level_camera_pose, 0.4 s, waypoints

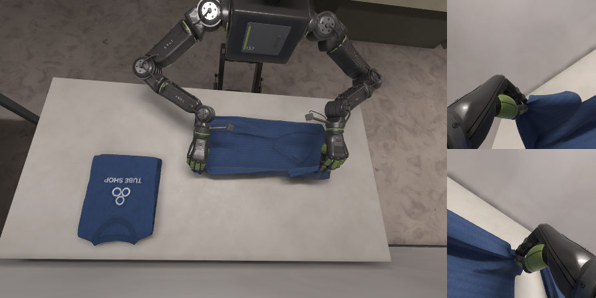R -10 850 192, -6 91 -41, -14 -42 -90, 0, tips 15 33 124, 20 47 124, 4 45 124, -13 47 121, -28 49 110. L 462 751 182, 0 85 -52, 3 52 85, 0, tips 14 -38 125, 21 -50 126, 3 -49 126, -12 -47 122, -28 -48 109. Base. Camera 1740, 9 95 31, 100 -10 0
R498713298494591459486458410000t500500500i500500500m500500500r500500500l500500500 L616688295500585448503552585000t500500500i500500500m500500500r500500500l500500500 B500500500

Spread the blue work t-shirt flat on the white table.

R497712291494590458486457411000t502518494i500491496m500498499 L615688288500585447503553585000t503479492i499512495m501506497r500499500 B472500500
